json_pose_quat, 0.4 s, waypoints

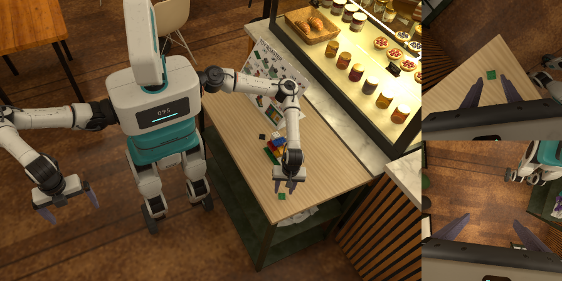R 366 -392 1150, 0 0 -100, 0 100 0, 128. L 454 397 848, 0 0 -100, -47 -88 0, 52. Base. Camera 977 -154 2146, -56 23 -80, 40 92 -2
{"right": {"position": [0.366, -0.392, 1.150], "rotation": [0.000, 0.001, 1.000, 0.000], "gripper": 0.128}, "left": {"position": [0.454, 0.397, 0.848], "rotation": [0.000, -0.970, 0.245, -0.001], "gripper": 0.052}, "base": [0.000, 0.000, 0.000]}

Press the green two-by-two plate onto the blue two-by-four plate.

{"left": {"position": [0.455, 0.397, 0.810], "rotation": [0.000, -0.968, 0.252, -0.001]}}
